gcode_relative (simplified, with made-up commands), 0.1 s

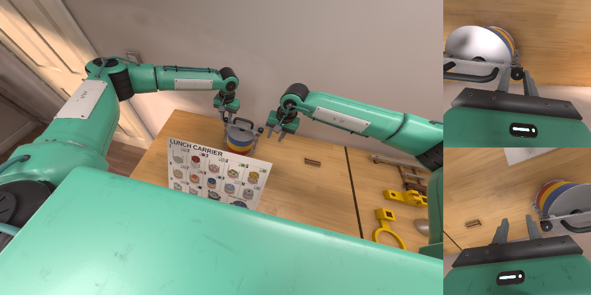R 561 -113 219, 0 0 -100, 16 99 0, 37. L 634 123 198, -1 0 -100, 17 99 0, 26. Base. Camera 126 17 742, 52 13 -84, 25 -97 0

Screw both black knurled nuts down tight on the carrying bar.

T2 G91 G1 X0.0 Y0.0 Z0.0 A0.0 B0.0 C0.0 S0.0
